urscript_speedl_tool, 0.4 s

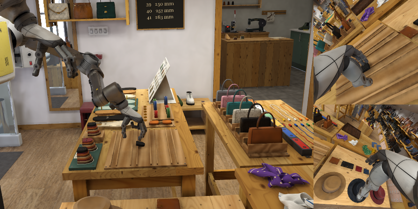R -312 183 962, 0 100 0, 98 0 -22, 104, tips 9 -10 133, 25 112 135, 7 113 135, -11 113 131. L -131 592 1432, -15 99 -1, -99 -15 -4, 55, tips 13 -15 134, 26 -86 136, 7 -86 136, -11 -43 71. Base. Camera 1521, -1 29 96, 100 3 0

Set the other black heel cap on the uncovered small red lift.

speedl(in_tool([0.000, 0.000, 0.000, 0.00, 0.00, 0.00]), a=5) # right
rq_move(0) # right
set_thumb([0.000, 0.000, 0.000]) # right
set_index([0.000, 0.000, 0.000]) # right
set_middle([0.000, 0.000, 0.000]) # right
set_ring([0.000, 0.000, 0.000]) # right
speedl(in_tool([-0.040, -0.082, 0.017, -0.04, 0.01, 0.01]), a=5) # left
rq_move(121) # left
set_thumb([0.000, 0.000, 0.000]) # left
set_index([0.000, 0.000, 0.000]) # left
set_middle([0.000, 0.000, 0.000]) # left
set_ring([0.000, 0.000, 0.000]) # left
set_base([0.000, 0.000, 0.000])
